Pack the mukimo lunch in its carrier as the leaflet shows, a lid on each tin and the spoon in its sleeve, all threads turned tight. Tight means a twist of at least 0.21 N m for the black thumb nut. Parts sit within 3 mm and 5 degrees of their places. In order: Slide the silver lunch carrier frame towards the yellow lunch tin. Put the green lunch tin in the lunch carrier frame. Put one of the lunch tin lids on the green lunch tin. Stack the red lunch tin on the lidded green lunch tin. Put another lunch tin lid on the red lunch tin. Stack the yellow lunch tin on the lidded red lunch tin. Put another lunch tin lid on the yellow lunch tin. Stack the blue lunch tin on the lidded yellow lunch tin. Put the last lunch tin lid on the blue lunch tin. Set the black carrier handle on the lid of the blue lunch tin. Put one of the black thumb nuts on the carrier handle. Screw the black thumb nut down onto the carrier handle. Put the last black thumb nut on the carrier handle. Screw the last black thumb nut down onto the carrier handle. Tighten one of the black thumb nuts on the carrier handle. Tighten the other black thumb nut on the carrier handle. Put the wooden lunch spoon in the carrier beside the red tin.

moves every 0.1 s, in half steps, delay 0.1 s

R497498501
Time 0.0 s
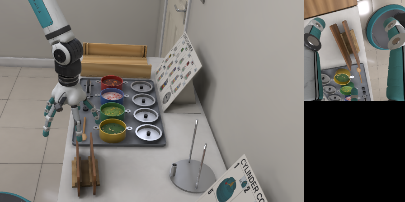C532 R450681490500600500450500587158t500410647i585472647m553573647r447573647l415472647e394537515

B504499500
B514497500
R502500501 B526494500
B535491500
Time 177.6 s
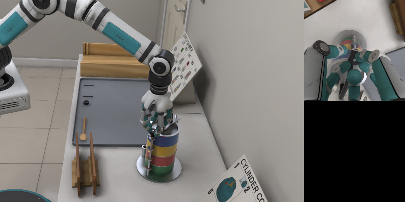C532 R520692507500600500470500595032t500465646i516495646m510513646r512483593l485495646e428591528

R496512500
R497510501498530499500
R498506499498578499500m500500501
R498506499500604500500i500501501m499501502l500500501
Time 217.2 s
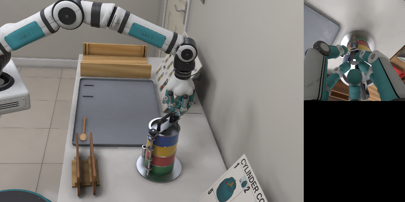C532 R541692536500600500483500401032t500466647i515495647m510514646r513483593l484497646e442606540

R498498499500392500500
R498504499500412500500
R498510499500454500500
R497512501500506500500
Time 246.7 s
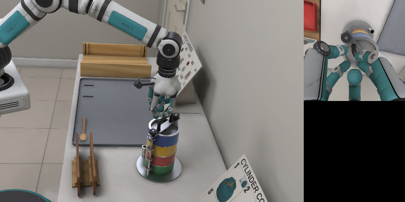C532 R525680514500600500549500587032t500466647i515495647m510513646r513483593l485495647e428591532

R481506477500400500500
R480512479500400500500
R481522480500402500500
R483536481500416500500
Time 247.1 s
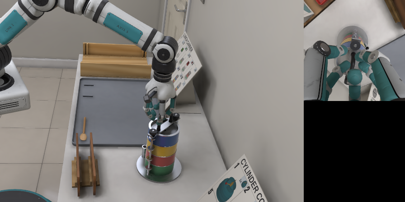C532 R521682510500600500476500597032t500466647i515495647m510513646r513483593l485495647e426589530

R490546490498452499500
R495546497498484499500
R497534501
R497522501500514500500
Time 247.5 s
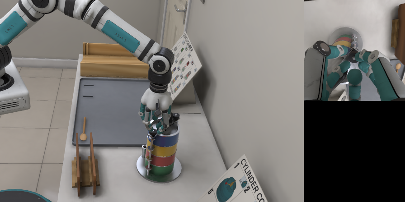C532 R520692507500600500440500580032t500466647i515495647m510513646r513483593l485495647e428591529

R497510501500554500500
R497508501500590500500i501501500m499500501
R497508501500606500500m498501501l500499500
R497508501500610500500i502503499
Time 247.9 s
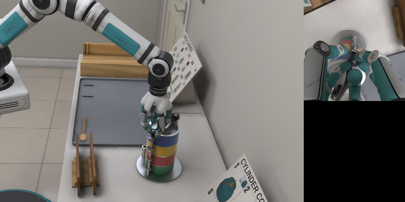C532 R520694507500600500471500596032t500466647i515494647m510513646r513483593l485496647e428591528

R497508501500610500500m497502501l499498500
R497508501500610500500i502504500m497503502
R498502499500582500500i501502501m496504502l500498500
R498494499500540500500
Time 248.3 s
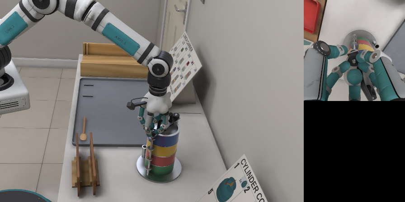C532 R519694507500600500549500587031t500466647i517497646m509512646r513483593l484495646e428591529

R499492497500484500500i498497500m501502500l501501500
R498492499500430500500m504501498
R497494501500402500500m503499499
R497496501500394500500
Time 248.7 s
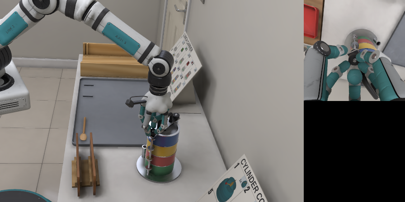C532 R520693507500600500551500586032t500466647i516496647m508514647r513483593l484494647e428591529

R497498501500392500500
R497498501500392500500m499499500
R497500501500398500500
R497508501500436500500
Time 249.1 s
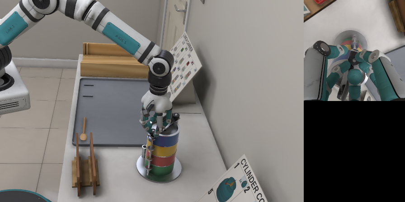C532 R520693507500600500465500594032t500466647i516495647m510514647r513483593l484495647e428591529

R497512501500484500500
R497508501501542498500
R497508501500586500500
R497508501500606500500l500499501
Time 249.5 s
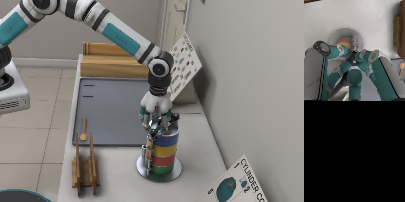C532 R520694507500600500451500587032t500466647i516494647m510513647r513483593l485496646e428591528

R497508501500610500500i499502500m498501500l500498501
R497508501500610500500i499503501m497502500l500497502
R497508501502610501500m496502501l499497502
R497504501502592501500i499503500m496503500l499496502
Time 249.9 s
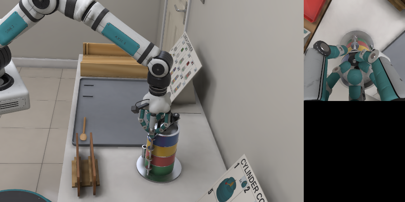C532 R520694507501600500526500596032t500466647i515495647m510513647r513483593l485496647e428591529

R498498499501550503500i500501499m501499500l500499499
R498494499499496502500i501501498m503498499
R497492501500440500500i501499498m503498500l499501498
R496492500501406498500i501498499m501500500l499501500
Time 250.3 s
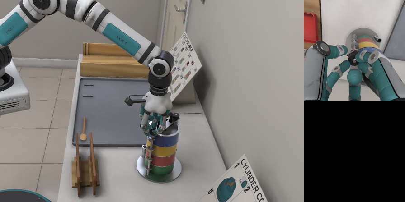C532 R520693507500600500559500581032t500466647i515496647m509513647r513483593l485494646e428591529

R496496500501394498500i500499500
R497498501500392500500i500500501l500500501
R497498501500392500500
R497500501500394500500
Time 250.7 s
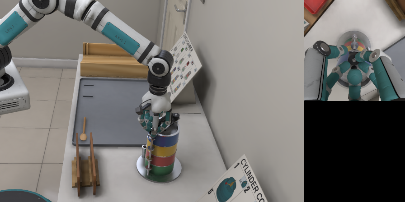C532 R520693507500600500489500599032t500466647i516495646m510513647r513483593l484495646e428591529

R498506499500428500500
R497512501
R497510501500530500500
R497506501500580500500
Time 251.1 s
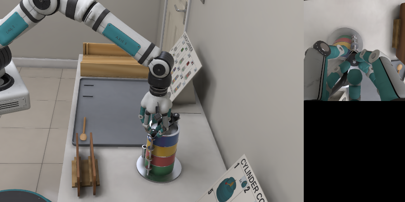C532 R520694507500600500441500580032t500466647i516495646m510513646r513483593l484495647e428591528

R497506501500604500500i500501501m499501501
R497506501500610500500m498502501l501498500
R497506501500610500500i500502501m496503502l501497500
R497506501500610500500i500503501m495504502l502496500
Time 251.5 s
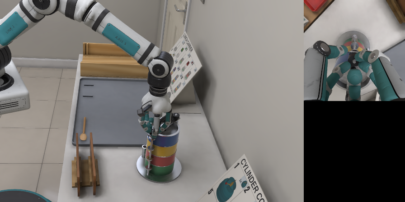C532 R520694507500600500503500600032t500466647i515494647m511512646r513483593l484496647e428591528

R498504499500598500500i501504501m495505501l502496500
R498498499500558500500
R500494500500508500500
R500494500500452500500i501499498m503497498l499503500
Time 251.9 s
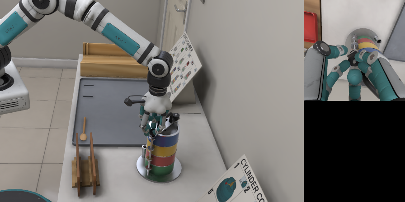C532 R519693507500600500562500579032t500466647i515496648m507515648r513483593l486492647e428591528

R497494501500412500500i500497498
R496494500500396500500i500498499m504497499
R497496501500392500500m501500500
R497498501500392500500i500500501m500501501
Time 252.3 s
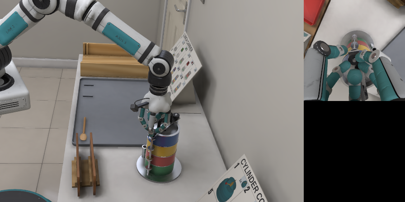C532 R520693507500600500513500599031t500466647i516495646m510512646r513483593l485495647e428591528

R497500501500392500500
R497500501501420498500
R497498501501462498500
hold
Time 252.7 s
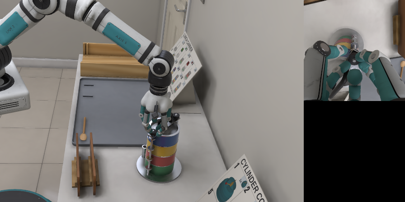C532 R520693507500600500444500583032t500466647i516495647m510513647r513483593l485495647e428591528

hold
R498500499
R498506499
R497512501500508500500
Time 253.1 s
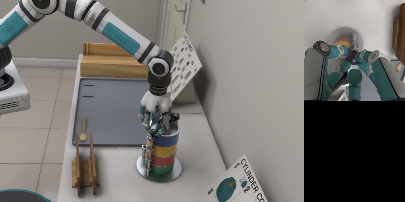C532 R520693507500600500440500580032t500466647i516495647m510513647r513483593l485495647e428591528

R497510501500544500500
R497508501500584500500
R497508501500606500500m498502501
R497508501500610500500i500501499m496505501l500496501
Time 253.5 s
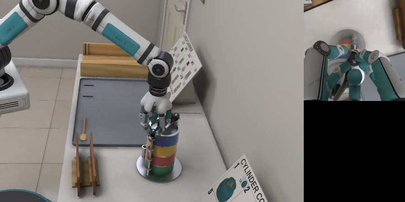C532 R520694507500600500468500595032t500466647i515495647m511511646r513483593l484497646e428591528

R497508501499610502500m494507501l500494501
R497508501499610502500i500503499m493509502l501492501
R498504499500590500500i501504500m494508502l501490501
R497498498502548501500
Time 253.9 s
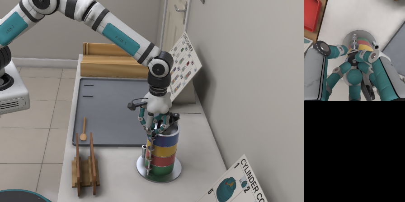C532 R520694507500600500536500593032t500466647i515495646m509514646r513483593l484497646e428591529

R496492500502496501500i500499501m505494499l499500501
R497490501500440500500i500498502m508488496l499506500
R497492501500406500500i500498500m508488496
R497496501500394500500m502497499
